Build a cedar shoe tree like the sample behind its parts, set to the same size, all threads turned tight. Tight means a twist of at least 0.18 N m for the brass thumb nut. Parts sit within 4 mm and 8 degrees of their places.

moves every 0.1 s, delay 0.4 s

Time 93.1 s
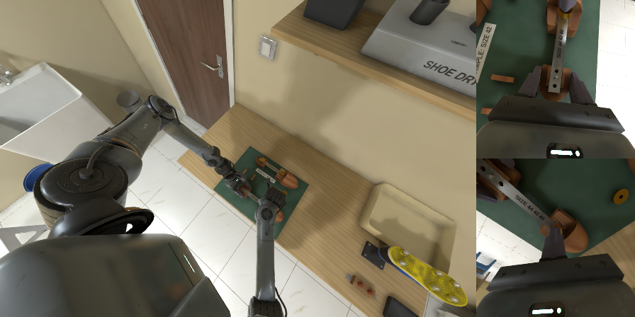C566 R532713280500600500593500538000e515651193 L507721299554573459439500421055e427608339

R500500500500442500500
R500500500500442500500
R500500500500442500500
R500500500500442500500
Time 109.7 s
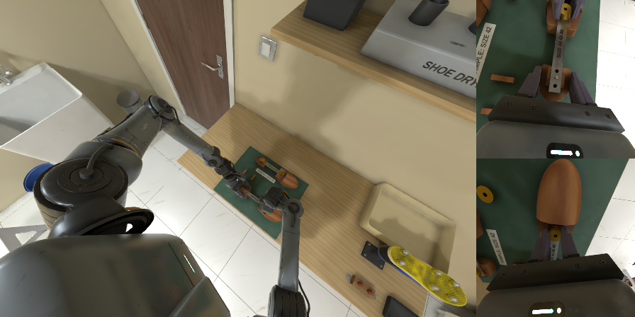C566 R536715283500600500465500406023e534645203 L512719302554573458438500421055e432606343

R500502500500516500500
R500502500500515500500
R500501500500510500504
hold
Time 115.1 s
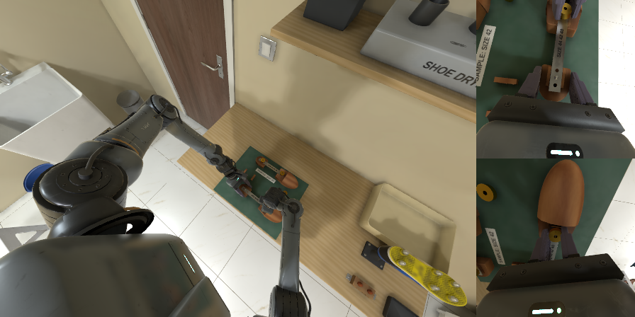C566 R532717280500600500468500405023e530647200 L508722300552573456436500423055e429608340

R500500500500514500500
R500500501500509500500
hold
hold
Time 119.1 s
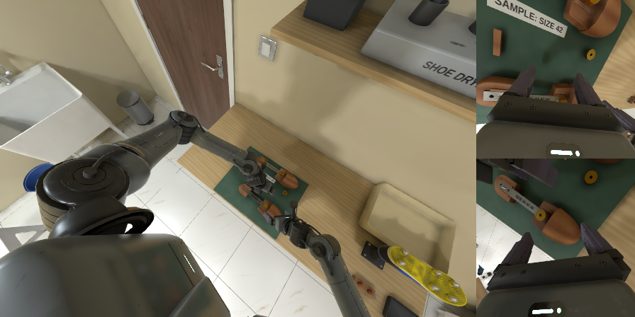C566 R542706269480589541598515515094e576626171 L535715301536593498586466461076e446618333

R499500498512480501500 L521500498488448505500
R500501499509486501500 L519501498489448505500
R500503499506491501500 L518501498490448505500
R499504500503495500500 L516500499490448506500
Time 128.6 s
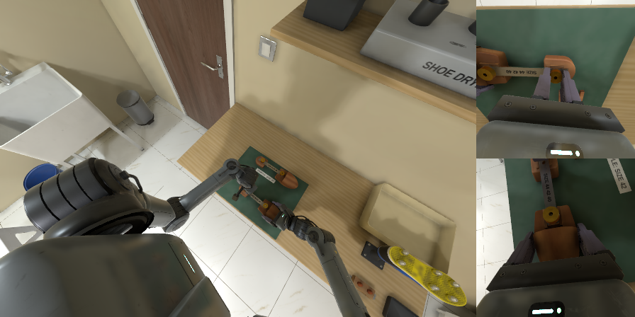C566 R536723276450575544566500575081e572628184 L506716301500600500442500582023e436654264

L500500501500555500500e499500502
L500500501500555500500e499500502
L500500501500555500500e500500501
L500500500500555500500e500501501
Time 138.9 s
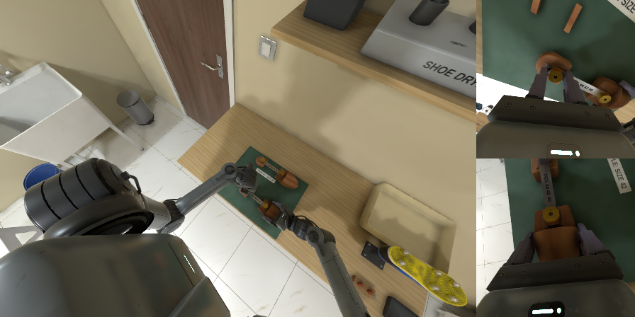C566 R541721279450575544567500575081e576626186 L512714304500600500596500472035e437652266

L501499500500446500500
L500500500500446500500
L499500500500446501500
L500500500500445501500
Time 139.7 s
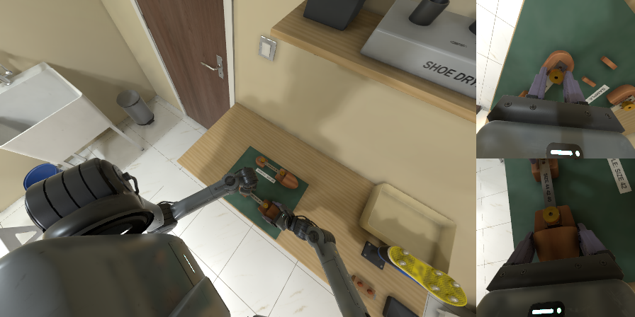C566 R536723276450575544566500575081e573628184 L506716301500600499516501599035e427654259

L500500500500445500500
L500500500500445500500
L500500500500446500500
L500500500500446500500
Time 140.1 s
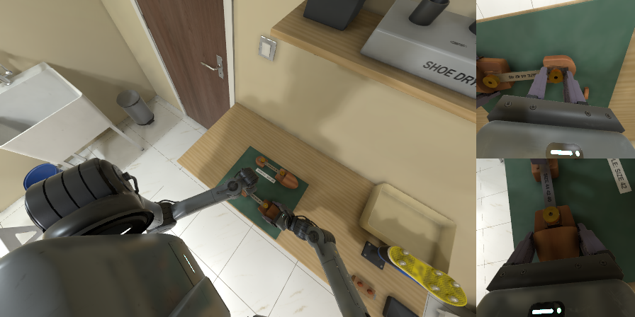C566 R536723276450575544566500575081e573628184 L507716301500600500429500570035e426654261

L500500500500446500500e511500507
L500500500500446500500
L500500500500446500500
L500500500500445501500
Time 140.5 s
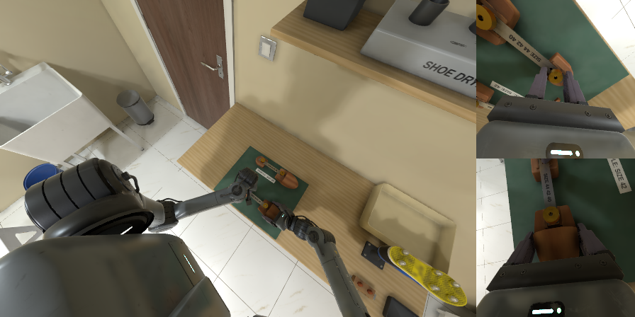C566 R536723276450575544566500575081e573628184 L506716301500600500400500504035e428654262

L500500500500445501500e507500506
L500500501500458500500
L499500500500481500500
hold
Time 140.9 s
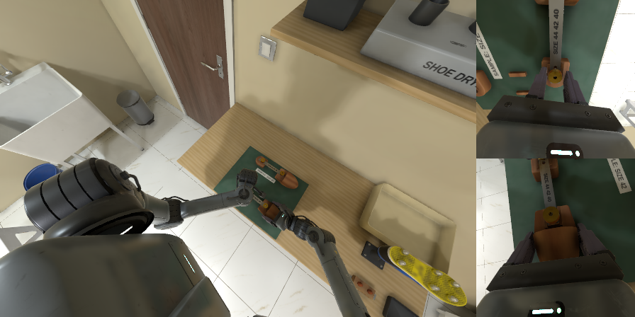C566 R536723276450575544566500575081e573628184 L506716301500600500431500428035e433654264

L500500500
hold
L500500500500500500483
hold
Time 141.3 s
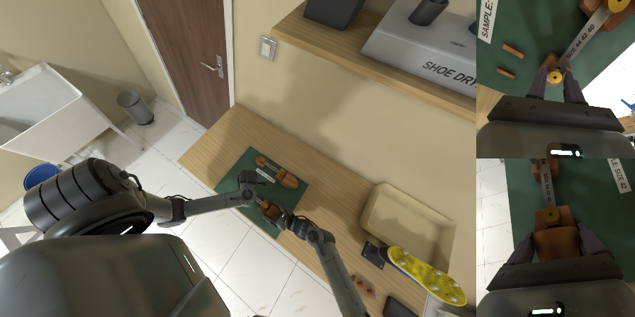C566 R536723276450575544566500575081e572628184 L507716301500600500473500404035e435654266

hold
hold
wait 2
L500501500500513500500
L500501500500535500500
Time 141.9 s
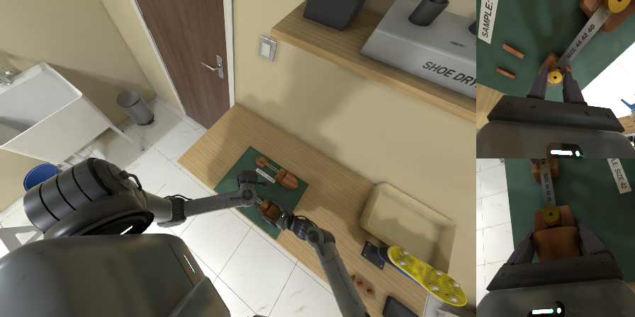C566 R536723276450574544566500575081e572628184 L507716301500600500473500404025e435654266

L500501500500550500500
L500501500500555500500
L500501500500555500500
L500501500500555500500
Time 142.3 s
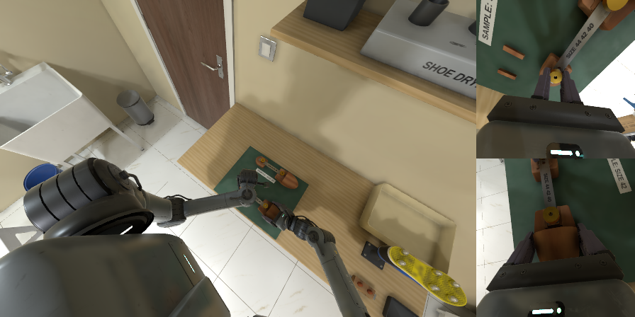C566 R536723276450575544566500575081e572628184 L507716301500600500466500406024e435654266

L500501500500555500500
L500501500500555500500
L500501500500555500500
L500501500500555500500
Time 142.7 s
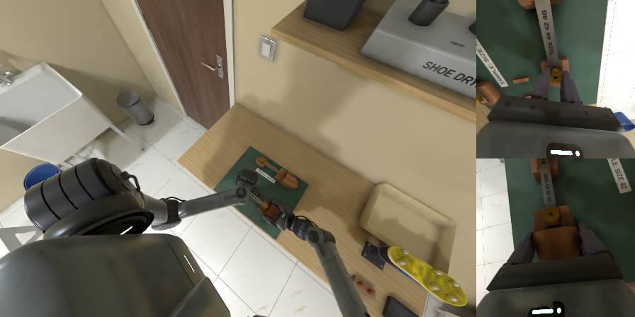C566 R541721279450574544567500575081e576626186 L512714304500600500408500460024e435652268

L500501500500555500500
L500501500500555500500
L500501500500555500500
L501501500500555500500
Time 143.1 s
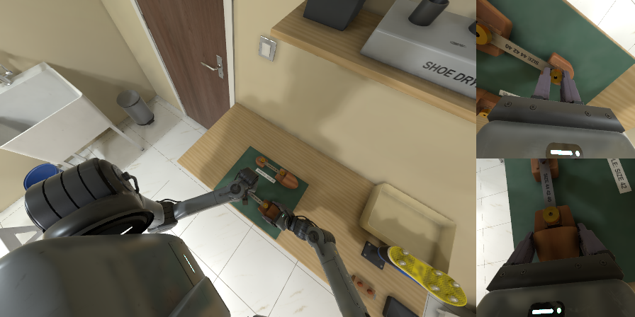C566 R536723276450574544566500575081e572628184 L506716301500600500409500541024e427654262

L501501500500555500500
L501501499500555500500
L500501499500554499500
L500501499500554500500
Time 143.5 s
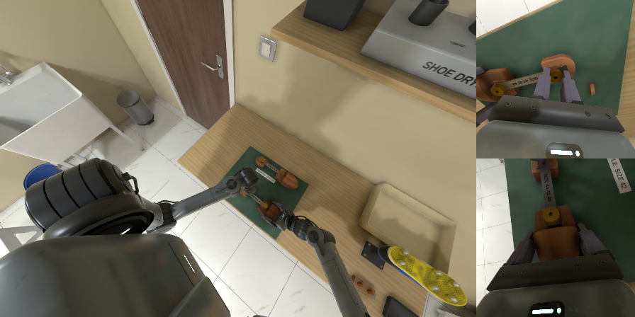C566 R536723276450574544566500575081e572628184 L506716301500600500471500596024e426654260

L501501499500555500500
L500501499499555500500
L500501499500554500500
L500501499500554500500
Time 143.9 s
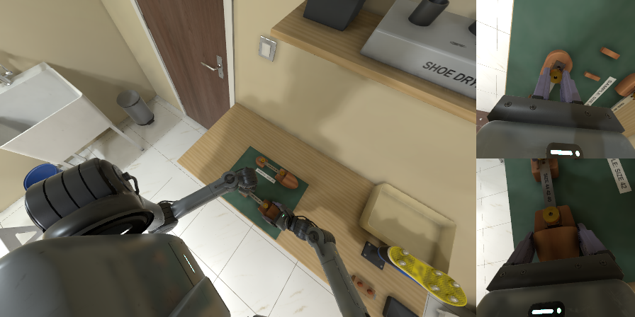C566 R536723276450574544566500575081e573628184 L506716301500600500553500585024e427654260

L500501499500554500500
L500501499500555500500
L500501499500555500500
L500501499500554500500e508500504
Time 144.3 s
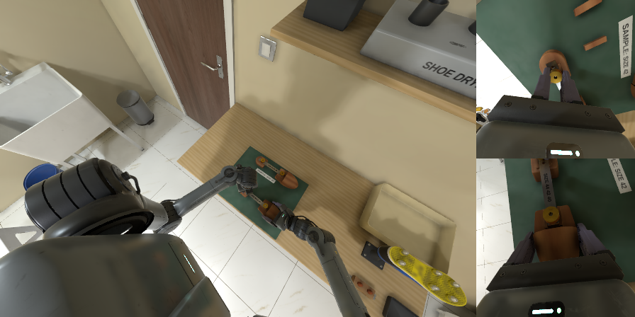C566 R536723276450575544566500575081e572628184 L506716301500600500600500507024e431654262

L500501500500542500500e503500501
L500501500500520500500
hold
hold
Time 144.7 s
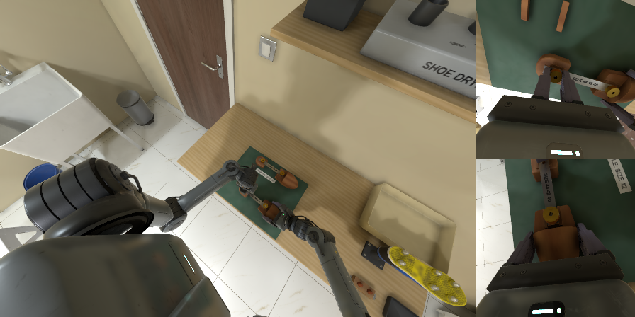C566 R536723276450575544566500576081e572628184 L506716301500600500578500437024e435654264

L500501500500499500511
hold
hold
hold
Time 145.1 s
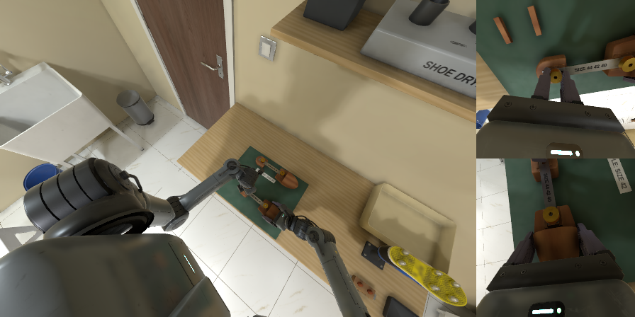C566 R536723276450575544566500576081e573628184 L507716301500600500548500412024e436654264

L500500501500495500500
L500499500500476500500
L500499500500455500500
L500499500500446500500
L500500500500445500500
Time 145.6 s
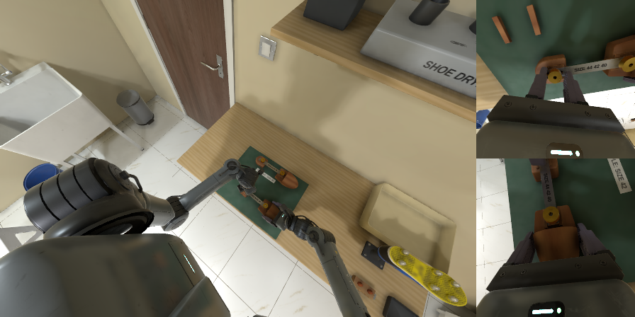C566 R541721279450575544566500575081e576626186 L512714304500600500547500412035e440652269

L500500500500446500500
L500500500500446500500
L500500501501446500500
L500500501500446500500
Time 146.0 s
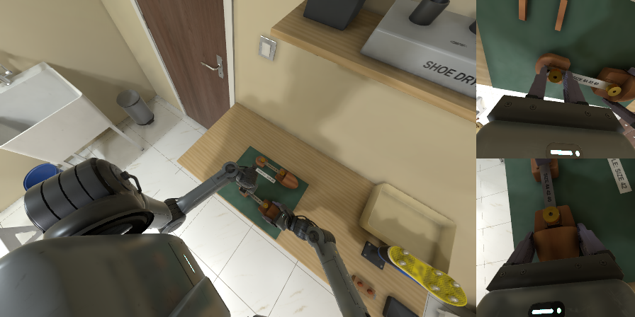C566 R541721279450575544567500575081e576626186 L512714304500600500588500452035e438652266

L500500500500446500500
L501500500500446500500
L500500500500445500500
L500500500500445500500
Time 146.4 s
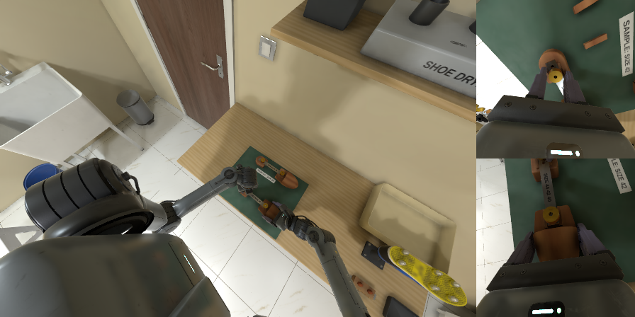C566 R536723276450575544566500575081e573628184 L507716301500600500594500535035e429654260

L500500500500446500500
L500500501500446501500
L500500500500446501500
L500499500501446500500
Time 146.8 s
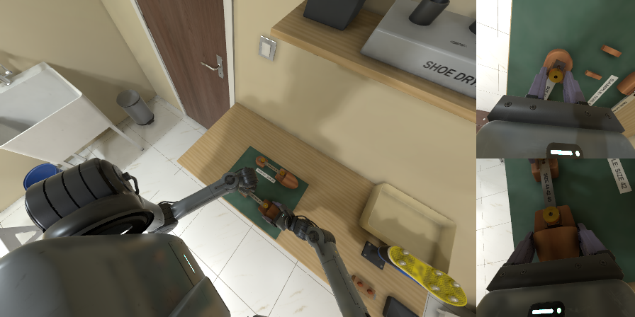C566 R536723276450575544566500575081e573628184 L507716301500600500536500593035e427654259

L500500500501446500500
L500500501500445500500
L500500501500445500500
L500500500500446500500
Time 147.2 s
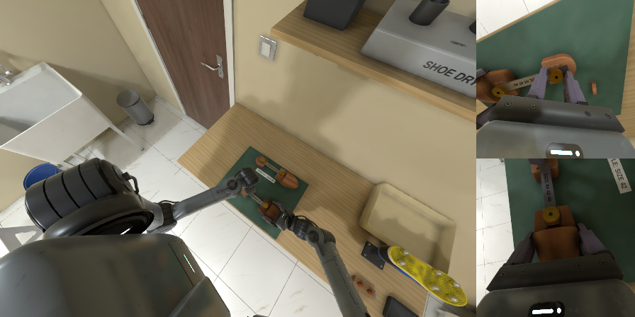C566 R536723276450575544566500575081e573628184 L507716301500600500454500589035e426654260

L500500500500446500500
L500500500500445500500
L500500500500446500500
L500500500500446500500e515500507
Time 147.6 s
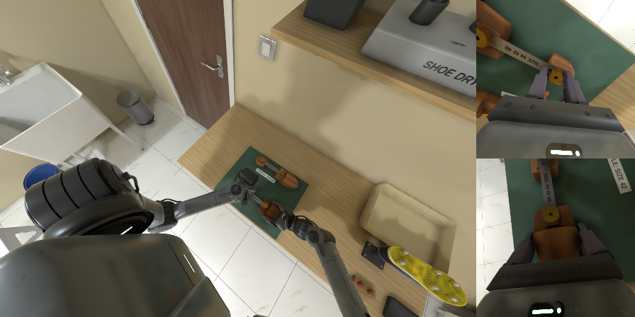C566 R536723276450575544566500575081e573628184 L507716301500600500403500524035e428654262

L500500501500445500500e514499506
L501500500500450500500e506499503
L499500500500469501500
hold
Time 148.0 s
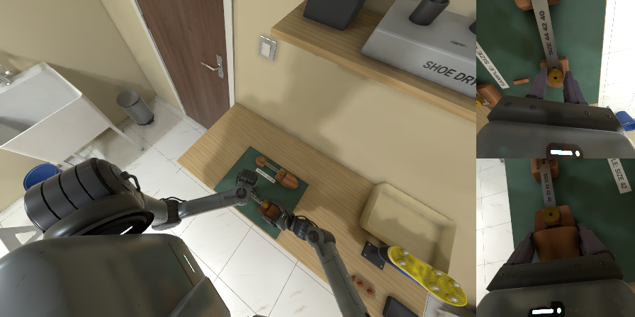C566 R536723276450575544566500575081e573628184 L507716301500600500417500444035e431654264

L500500501500499500500
hold
hold
L500500500500500500483
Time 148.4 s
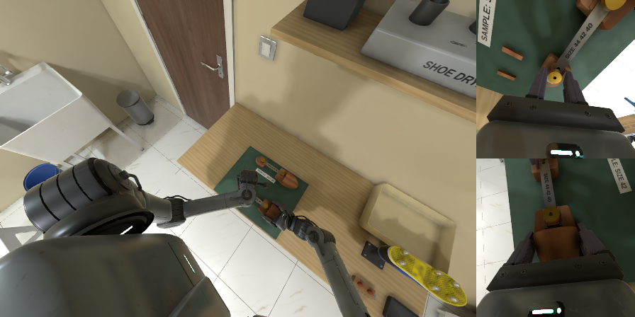C566 R536723276450575544566500575081e573628184 L507716301500600500472500404035e435654266

hold
hold
hold
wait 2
L500500499500504500500
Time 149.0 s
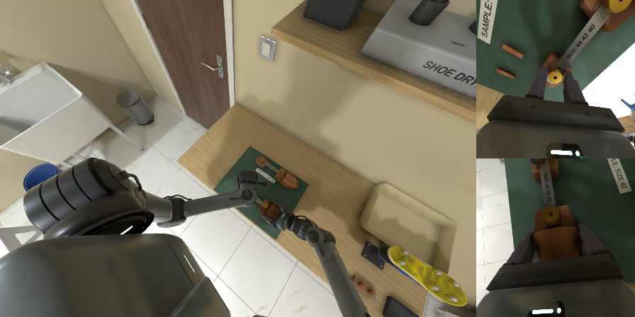C566 R536723276450575544566500575081e573628184 L507716301500600500473500404035e435654266

L500500499500524500500
L500501500500544500500
L500501500500553500500
L500501500500555500500
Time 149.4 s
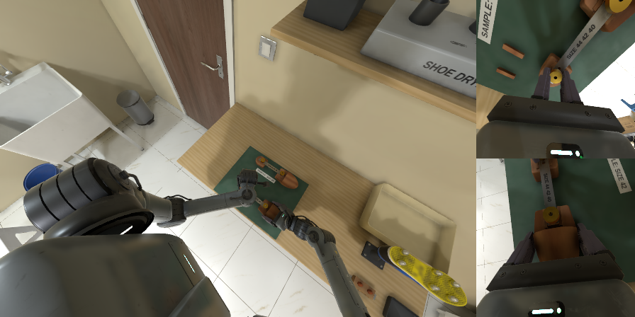C566 R536723276450575544566500575081e573628184 L507716301500600500473500404024e435654266

L500501500500555500500
L500501500500555500500
L500501500500555500500
L500501500500555500500
